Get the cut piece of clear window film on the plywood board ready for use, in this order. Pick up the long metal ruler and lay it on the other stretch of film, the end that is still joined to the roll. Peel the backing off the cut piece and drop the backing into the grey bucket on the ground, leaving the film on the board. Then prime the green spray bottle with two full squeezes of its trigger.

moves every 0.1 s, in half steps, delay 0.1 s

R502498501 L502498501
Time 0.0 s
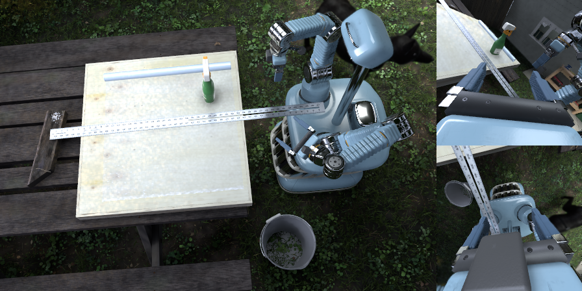C567 R542868488500600500493500600094e599851526 L547862419434515573565462566094e653864418

R502502501 L502500501
R502510501e500514500 L502510501e500514500
R500524503e498528499 L502524501e500528500
R502538501e500540500 L502538501e500540500
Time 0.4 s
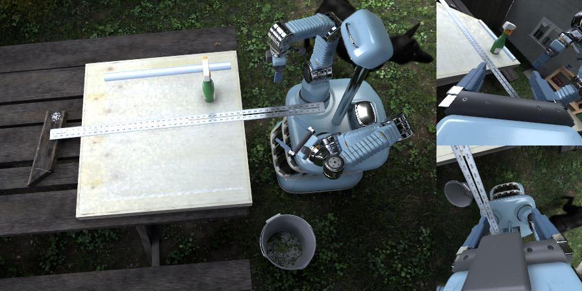C567 R542870488500600500493500600094e599852527 L547864418434515573564462566094e653865418

R502548501e502542507 L502546501e500544500
R502552501e503544508 L500550503e500544500
R500546503e502544504 L500546503e500544500
R502542501e500544500 L502542501e500544500
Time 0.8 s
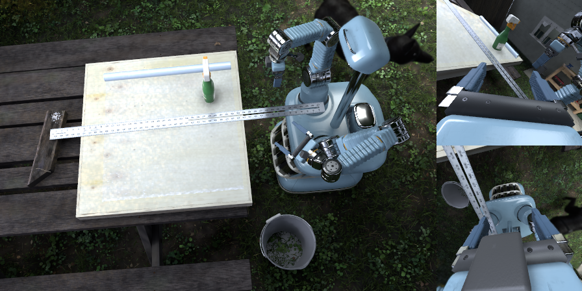C567 R542882488500600500493500600094e599863528 L547876419434515573564462566094e653876418

R502538501e498544499 L502540501e500544500
R502540501e500544500 L502540501e500544500
R500542503e500544500 L502540501e500544500
R502540501e500544500 L502538501e500544500
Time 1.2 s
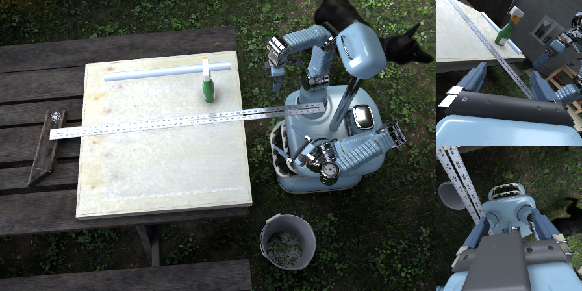C567 R542890488500600500493500600094e599871528 L547885419434515573564462566094e653885418

R502542501e500544500 L502542501e500544500
R500542500e500544500 L502542501e500544500
R500540500e500544497 L502538501e500544500
R502540501e500544500 L500540503e500544500
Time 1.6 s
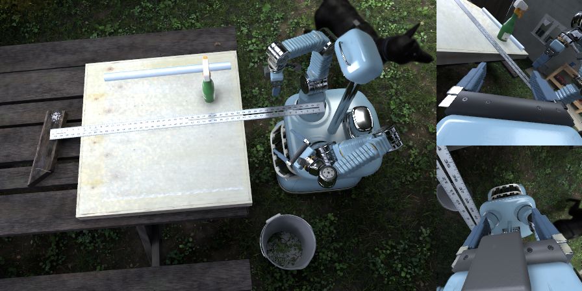C567 R542898488500600500493500600094e599878528 L547893418434515573564462566094e653891418

R502536501e500544497 L500538503e498544499
R500528503e498544490 L500528500e497542500
R502514501e498530490 L500514500e497528500
L502502501
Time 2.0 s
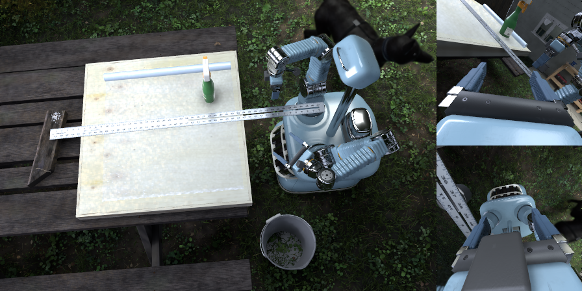C567 R542906488500600500493500600094e599887527 L547900418434515573565462566094e653900418

hold
hold
hold
R499498502
R494498500499500504500
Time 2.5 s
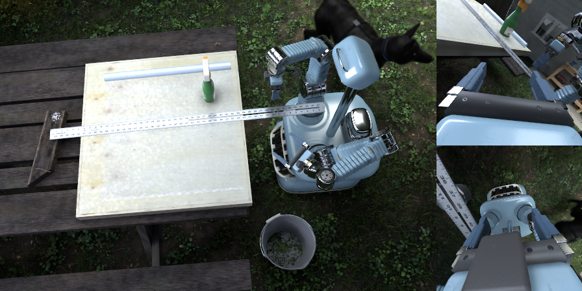C567 R543906488500600500493500600094e599889526 L547900419434515573564462566094e653902418

R486494501499500507500
R473490501498500514500
R459486499497500521500
R444482497498500530500
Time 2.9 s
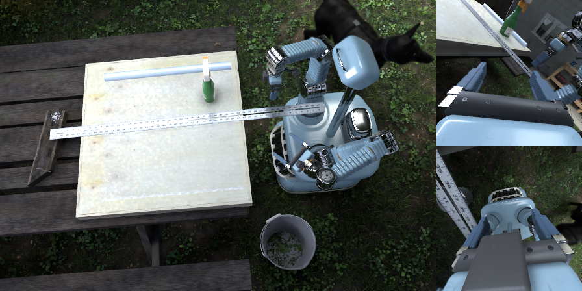C567 R538904488493600499493500600094e598889526 L547900419434515573564462566094e653902418

R432476497497500537500
R416470496496500547500
R403464496496500554500
R393460495496500560500
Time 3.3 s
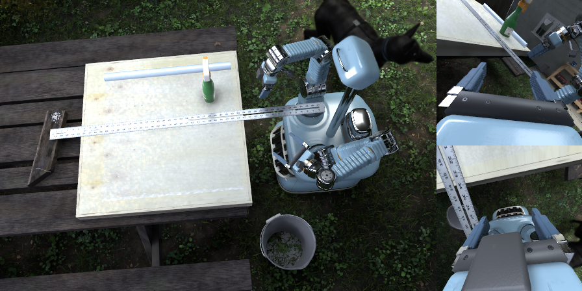C567 R523900487466594497493500600094e599889526 L547900419434515573564462566094e653902418

R389456494496498563500e513498509
R392456494495498564500e515498510
R402456495494498559500e513500509
R413460497494500553500
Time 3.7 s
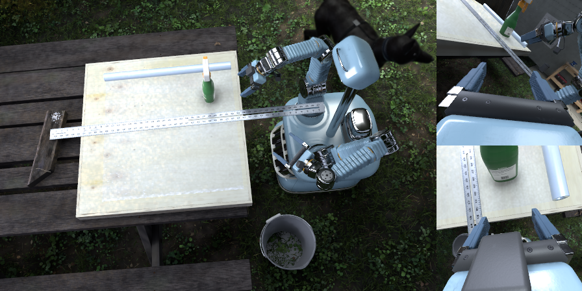C567 R501892486431572495492500600094e601889527 L547900419434515573564462566094e653902418

R423464497495500546500
R440470496497498537500
R452476498498500530500
R467482498499500520500
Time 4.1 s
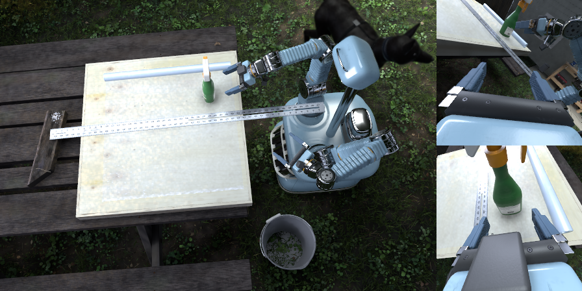C567 R487886485413549493491500600094e601889526 L547900419434515573564462566094e653902418

R480488499500500513500
hold
R499496502
hold
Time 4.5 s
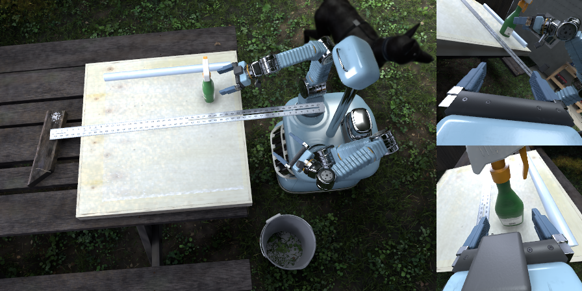C567 R483884485410543493492499600094e601889525 L547900419434515573564462566094e653902418

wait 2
R502496501
R503494503
hold
R502496504499500502500
hold
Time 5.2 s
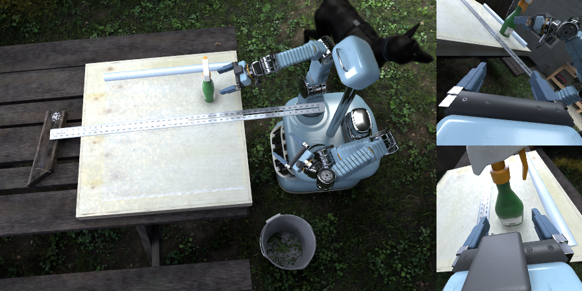C567 R483884485410542493492500600094e601889525 L547900419434515573564462566094e653902418

R502498501
hold
R497498500
R492500501
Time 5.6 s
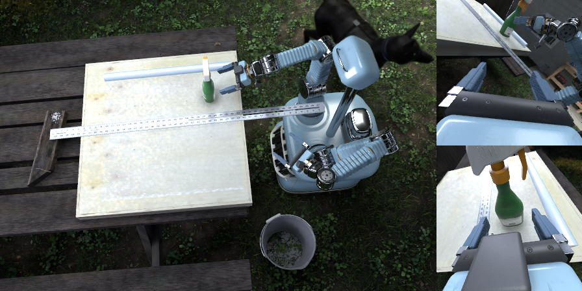C567 R483884485410542492492500600094e601889525 L547900419434515573564462566094e653902418

R479506500
R466512500
R456514499
R452516498
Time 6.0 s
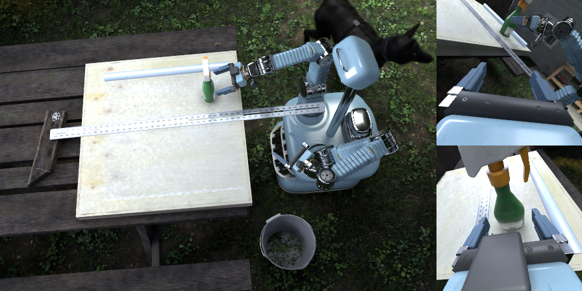C567 R476886485410542493492500600094e597889522 L547900419434515573564462566094e653902418

R450516497
R452516498
R462512499
R473506501
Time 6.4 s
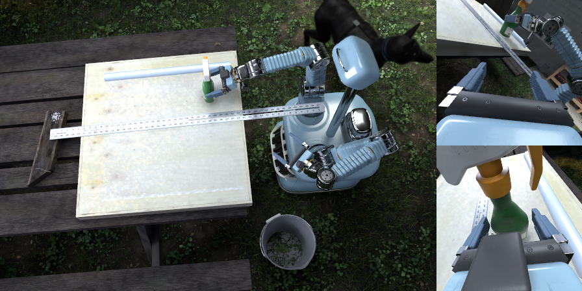C567 R467890484410542493492500600094e590890517 L547900419434515573564462566094e653902418

R486502501
hold
hold
hold
R502496501500500500497
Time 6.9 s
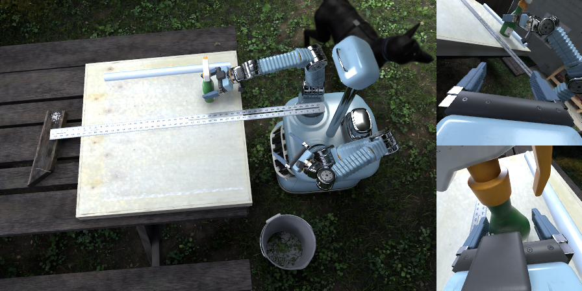C567 R465891484410542492492500600094e588891517 L547900419434515573564462566094e653902418

hold
R502498501500500500497
hold
R502496501500500500497
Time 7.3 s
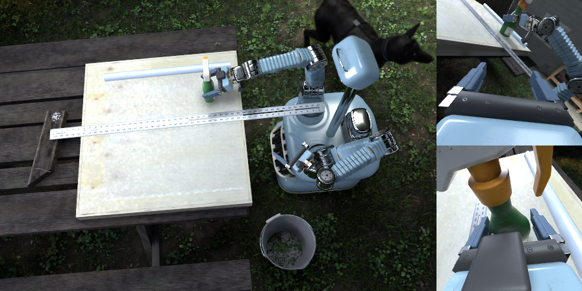C567 R465891484410542492492500600088e588891517 L547900419434515573564462566094e653902418

hold
R502496501500500500497
hold
R502498504500500500497
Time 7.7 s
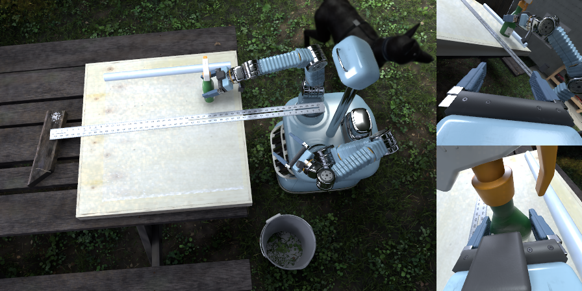C567 R465891484410542492492500600082e588891517 L547900419434515573564462566094e653902418

hold
hold
R502498501
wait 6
R502490501
R502484504
R500478516
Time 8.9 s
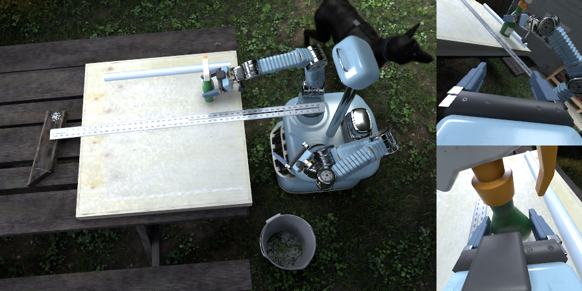C567 R465890484410543493492500600082e588891517 L547900419434515573564462566094e653902418

R501478530 L502496501
R500490534
R501500530
R501508517
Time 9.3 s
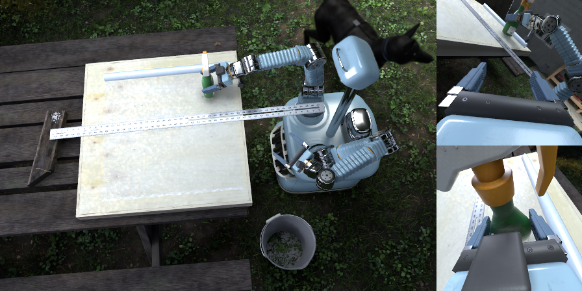C567 R464889489410543493492500600082e588890520 L547900419434515573564462566094e653902418

R503508508
R503504503
hold
hold
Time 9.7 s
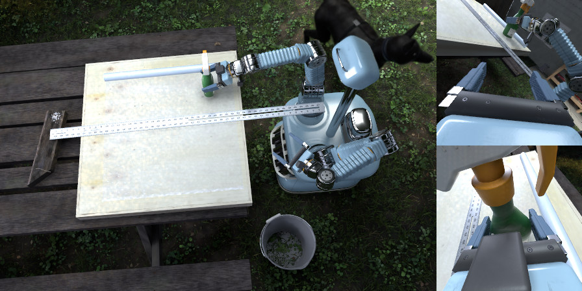C567 R464890490410542492492500600082e588890521 L547900419434515573564462566094e653902418

hold
R503498500
R502500501499500502512
hold
hold
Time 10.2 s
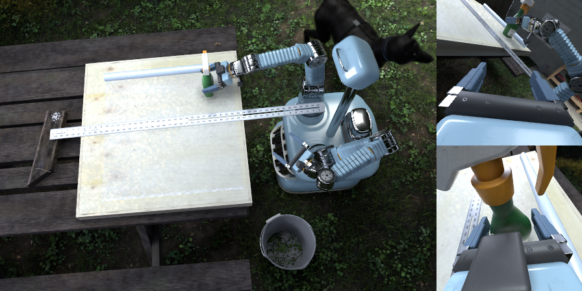C567 R464891491409542492492500600094e589890522 L547900419434515573564462566094e653902418

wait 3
R503496500
R510494501
R521488503
R542478507
R560468507
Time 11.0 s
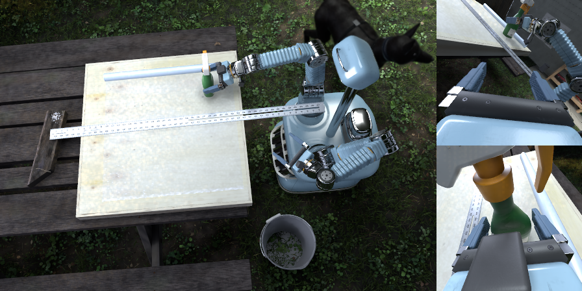C567 R467890491409542492492500600094e592889524 L547900419434515573564462566094e653902418

R574462506501500498500
R580460505504498498500e545496536
R572468502514492499500
R559478493527486499500
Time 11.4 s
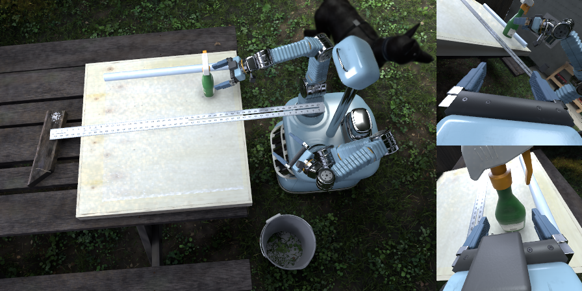C567 R481883491410542492490498599094e600888532 L547900419434515573565462566094e653901418

R545490488540478500500
R538496483548474499500
R538500480557468499500
R542500476564464500500
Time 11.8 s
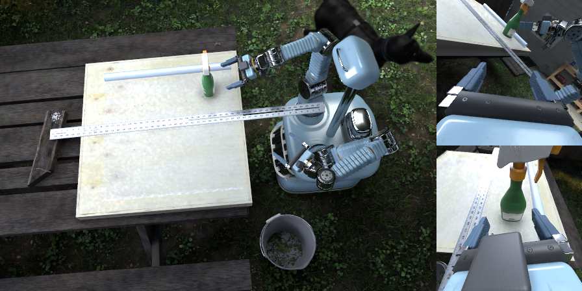C567 R491881489411545490475470592094e601889537 L547900419434515573565462566094e653901418

R548500475571460500500
R550500472577458500500
R553500472584454498500
R557500470589450498500
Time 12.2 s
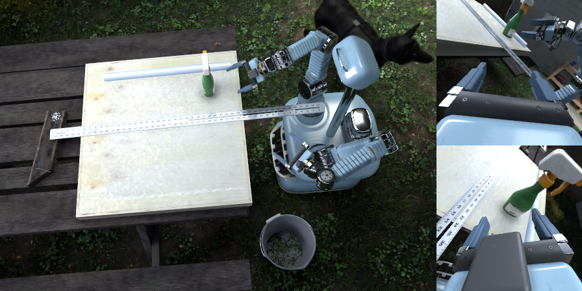C567 R500882483414550490453431555094e601889538 L547900419434515573565462566094e653901418

R557504467589448500500
R555510463587446501497
R547520461587442501500e512500484
R538528459584440501497
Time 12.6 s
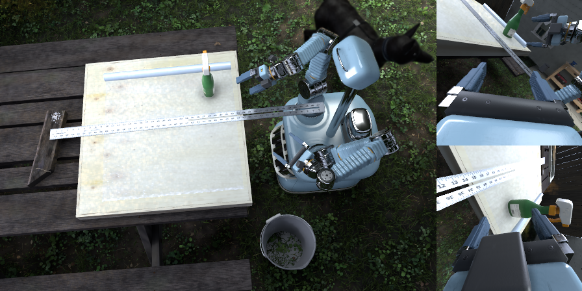C567 R510883477417556492445417494091e602889537 L547900419434515573564462566094e653901418

R532534459581440501500
R530532462577442500497
R527528465571448500500
R525524468562452501497
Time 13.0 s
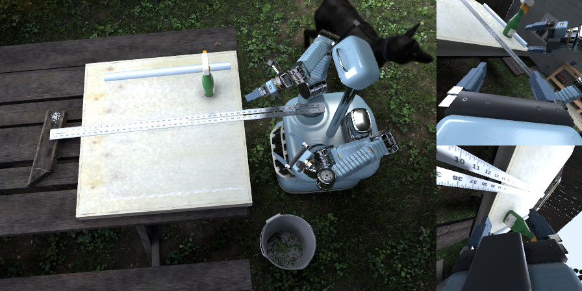C567 R517890469421560491462439430085e603889534 L547900419434515573564462566094e653902418

R522522474555456500500
R520520477550462501497
R518518479544468501500
R516514482537472500497
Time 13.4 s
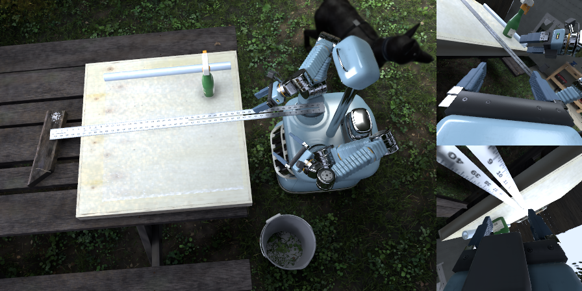C567 R522895463423563492488474404079e603889531 L547900419434515573564462566094e653902418

R513510488528478501500
R511508491521482500500
R508504494514488499500
R504502495508494499500
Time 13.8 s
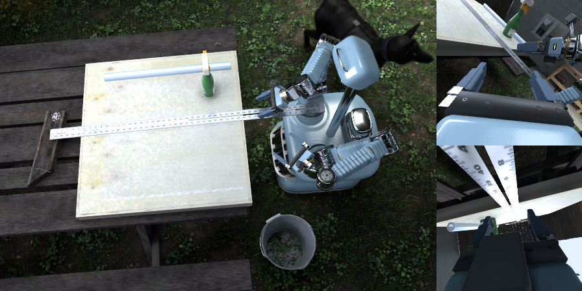C567 R524898459423564494505496400076e604889529 L547900418434515573564462566094e653902418

hold
hold
hold
R496504502
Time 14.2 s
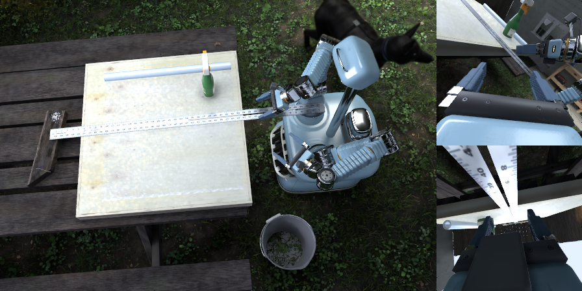C567 R525898458424565494508500400076e604889528 L547900418434515573564462566094e653902418

R490514502
R479530503e502500504
R470544504
R469550502
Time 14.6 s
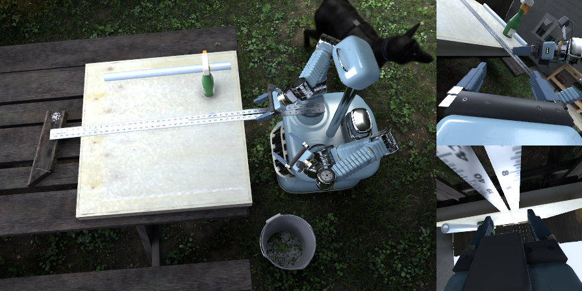C567 R521905459424565494508500400076e604889529 L547900418434515573564462566094e653902418

R470548504
R479536503
R489524501
R497510500
